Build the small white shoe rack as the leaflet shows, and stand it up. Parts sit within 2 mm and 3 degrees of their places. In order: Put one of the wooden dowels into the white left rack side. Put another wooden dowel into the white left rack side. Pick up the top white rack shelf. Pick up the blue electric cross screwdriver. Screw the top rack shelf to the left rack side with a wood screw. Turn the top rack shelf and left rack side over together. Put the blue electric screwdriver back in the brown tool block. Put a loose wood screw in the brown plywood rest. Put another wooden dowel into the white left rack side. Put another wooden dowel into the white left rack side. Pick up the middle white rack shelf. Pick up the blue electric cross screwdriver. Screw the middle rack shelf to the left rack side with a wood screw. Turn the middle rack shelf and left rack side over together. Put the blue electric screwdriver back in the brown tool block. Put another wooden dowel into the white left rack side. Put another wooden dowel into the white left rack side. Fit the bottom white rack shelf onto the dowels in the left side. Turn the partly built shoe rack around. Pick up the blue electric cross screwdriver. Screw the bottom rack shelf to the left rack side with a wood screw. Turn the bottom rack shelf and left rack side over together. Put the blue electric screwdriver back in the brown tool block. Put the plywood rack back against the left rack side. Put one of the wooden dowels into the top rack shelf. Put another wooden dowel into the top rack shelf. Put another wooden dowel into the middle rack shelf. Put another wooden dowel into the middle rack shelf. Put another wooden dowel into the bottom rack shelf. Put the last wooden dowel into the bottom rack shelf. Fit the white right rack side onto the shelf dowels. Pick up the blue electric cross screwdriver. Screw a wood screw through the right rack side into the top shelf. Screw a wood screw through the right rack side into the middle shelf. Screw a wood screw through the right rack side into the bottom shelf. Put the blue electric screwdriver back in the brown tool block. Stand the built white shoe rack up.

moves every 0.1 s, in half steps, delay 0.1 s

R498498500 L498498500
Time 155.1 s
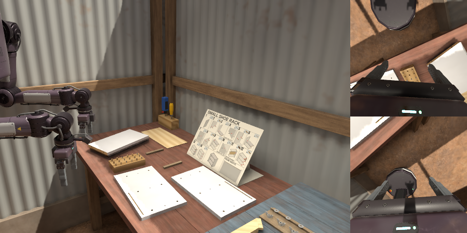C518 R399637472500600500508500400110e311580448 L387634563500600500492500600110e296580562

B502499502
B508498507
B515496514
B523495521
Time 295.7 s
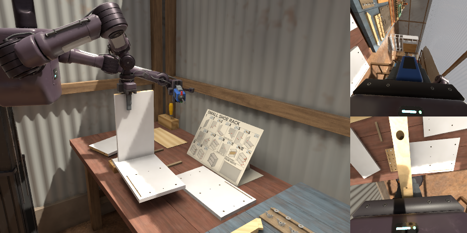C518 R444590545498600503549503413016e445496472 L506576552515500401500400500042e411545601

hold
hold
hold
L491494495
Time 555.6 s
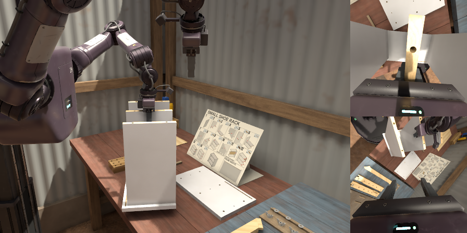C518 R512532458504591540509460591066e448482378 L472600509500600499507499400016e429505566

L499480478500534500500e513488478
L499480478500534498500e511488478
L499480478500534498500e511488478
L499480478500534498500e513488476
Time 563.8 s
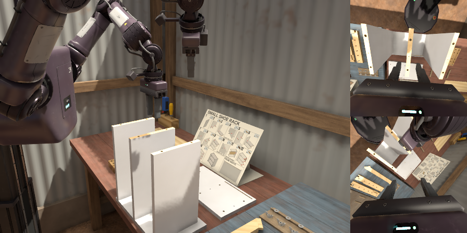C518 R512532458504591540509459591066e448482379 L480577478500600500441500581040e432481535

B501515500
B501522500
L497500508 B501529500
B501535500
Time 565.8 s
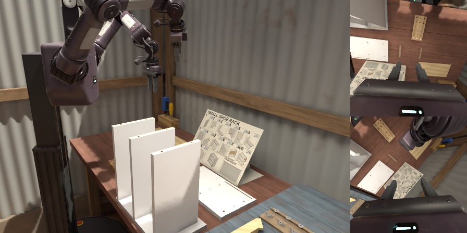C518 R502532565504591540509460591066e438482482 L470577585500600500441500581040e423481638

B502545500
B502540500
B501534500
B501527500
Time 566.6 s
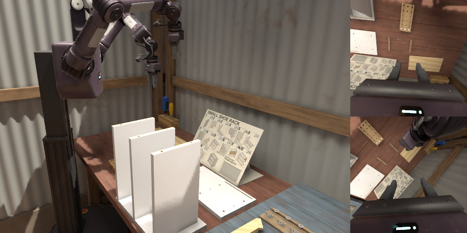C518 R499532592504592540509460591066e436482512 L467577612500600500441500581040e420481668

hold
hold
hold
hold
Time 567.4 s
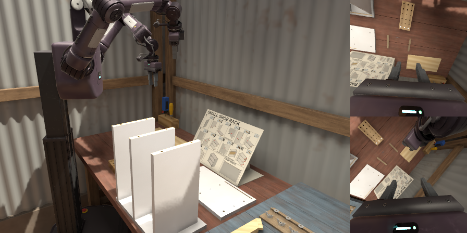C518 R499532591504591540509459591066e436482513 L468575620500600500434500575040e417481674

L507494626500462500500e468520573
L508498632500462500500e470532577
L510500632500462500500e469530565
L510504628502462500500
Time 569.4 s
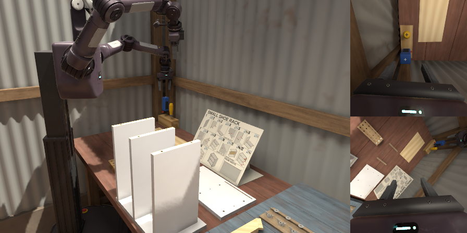C518 R499532592504591540509460591066e436482513 L479612746499600499415499448070e414522709

L501540506502490498500
L500530498e514530496
L497524496502500500500e510528499
L498514498e512520496
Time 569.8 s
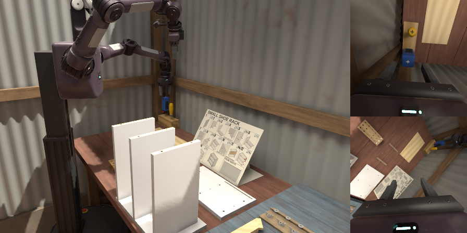C518 R499532592504591540509459591066e435482512 L479621747500600500418500443070e417529709

L498504498e511512494
hold
hold
hold
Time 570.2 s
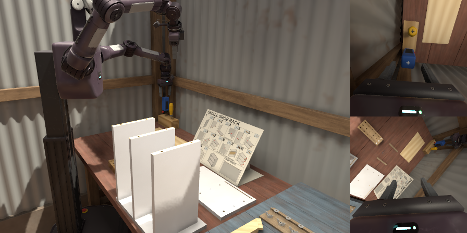C518 R499532592504591540509460591066e436482513 L479623748500600500418500443070e417531709

hold
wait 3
L497496494
L497496492
L497496492
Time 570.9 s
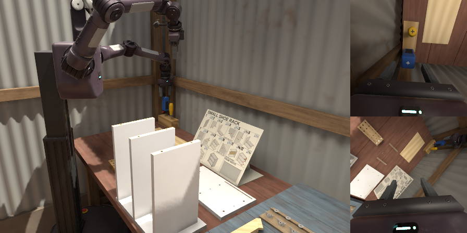C518 R499532592504591540509460591066e436482513 L480623747500600500418500443070e417531709

hold
hold
L500522498
L502548498
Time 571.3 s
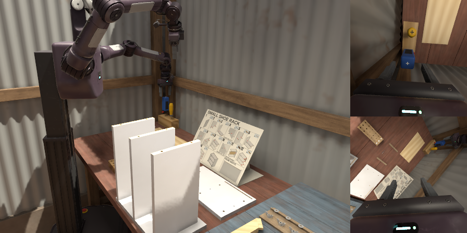C518 R499532592504591540509460591066e436482513 L480624747500600500418500443070e418532709

L499558496
L497556496
L495554497
L495552497
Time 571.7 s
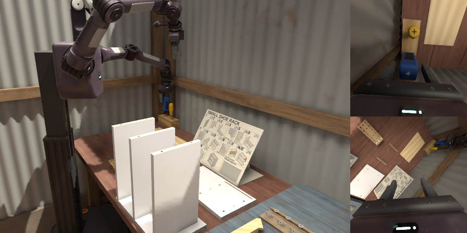C518 R499532592504591540509460591066e436482513 L480638747500600500418500443070e421539707

L497542496
L497530496
L497514496
hold
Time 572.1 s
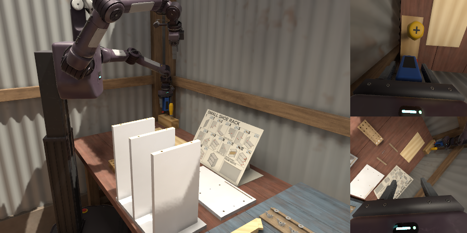C518 R499532592504591540509460591066e435482513 L480645747500600500418500443070e423544706

hold
L495496497500500498460
L497496496500500498460
L497496496500500500460
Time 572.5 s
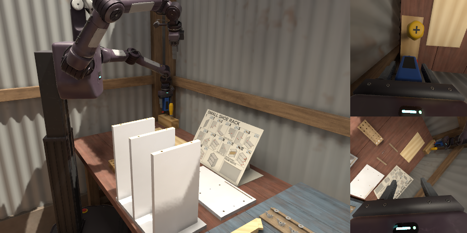C518 R499532592504591540509460591066e436482513 L480645747501600500418500443070e422544706

hold
L495498497500500500460
L495498497500500500460
L498498498502500500490
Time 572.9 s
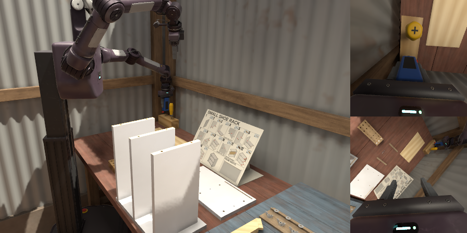C518 R499532592504591540509460591066e436482513 L480645747500600499418500443042e422544706

L498498498502500500490
L498498498500500500490
hold
hold
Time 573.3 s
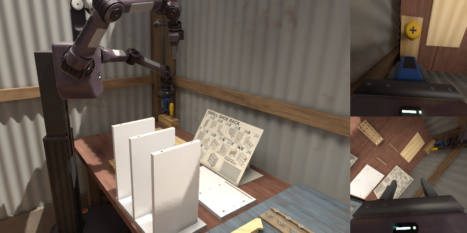C518 R499532592504591540509460591066e436482513 L480645747500600499418499443042e423544705

hold
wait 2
L495472497
L495448497
L498436498
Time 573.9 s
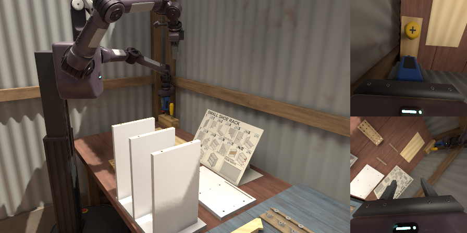C518 R500532593504592540509460591066e436482513 L480640747500600499418499443042e421540707

L497436496
L497436496
L495434495
L495420493
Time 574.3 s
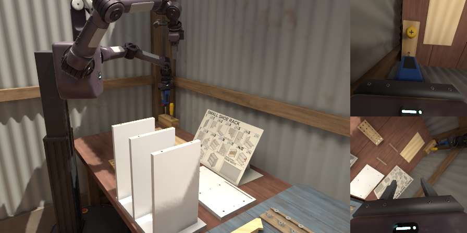C518 R499532592504591540509460591066e435482512 L480627747500600500418500443042e418533709

L495410480
L494420442
L493442404
L491466380500502500500
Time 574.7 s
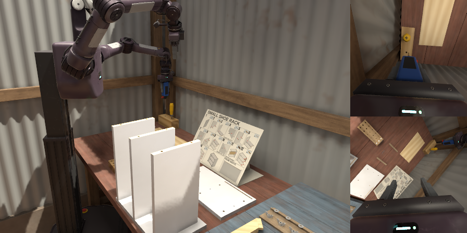C518 R499532592504591540509460591066e435482512 L480611736500600500418500443042e410525712

L490486370
L492494366
L494498366
L494498366e515492492
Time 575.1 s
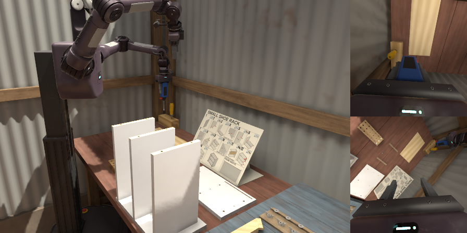C518 R499532592504591540509460591066e436482513 L478610708500600500417500444042e406524714

L491498364500502500500e526490486
L491496364e536490481
L491498364e547490473
L492498366498500500500e554482464
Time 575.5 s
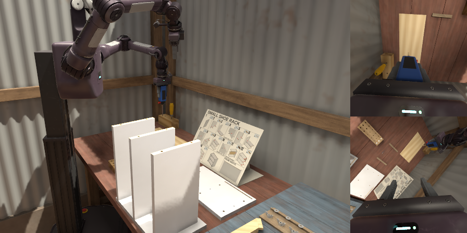C518 R499532592504591540509460591066e436482513 L477610682501600501417501444042e410522712

L492496366e560472453
L492496368498502500500e563476447
L492496368e566486440
L492498366e568492434
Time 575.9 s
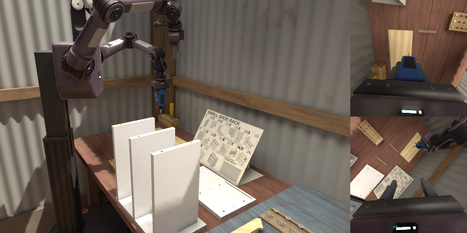C518 R499532592504591540509460591066e436482513 L475610650500600500417500445042e425517700

L492498366
L492496368500502498500e565490412
L492496368e557480401
L492496368e552486394
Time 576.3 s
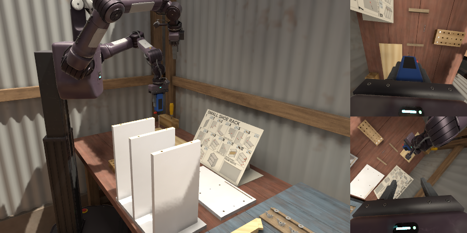C518 R499532592504591540509460591066e436482513 L474610621501600500416501446042e439514681

L490496370e546500395
L484496371e538508396
L475498376e528510399
L447500394500502500500e517508419
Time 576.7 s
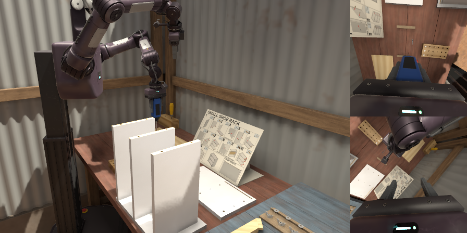C518 R499532592504591540509459591066e436482513 L471610592501600500416501446042e448515658

L420504418e510510438
L413524452e509520462
L425544480498502498500e509530479
L455556496e508532487
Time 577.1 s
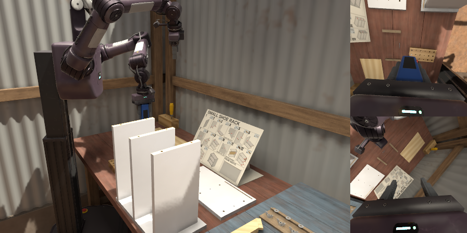C518 R499532591504591540509459591066e436482513 L456614580501600500416501446042e449517649

L484556500
L498546500
L498536500
L496528503
